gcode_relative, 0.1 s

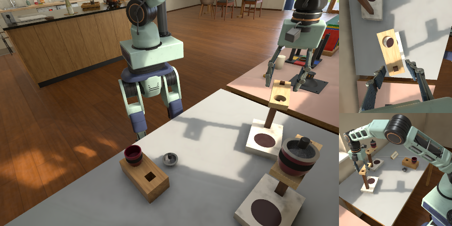R 573 278 1034, -1 0 -100, -80 -60 1, 68. Base. Camera 914 -264 1342, -74 29 -61, 42 91 -7

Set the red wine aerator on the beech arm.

G91 G1 X-0.1 Y-0.1 Z5.5
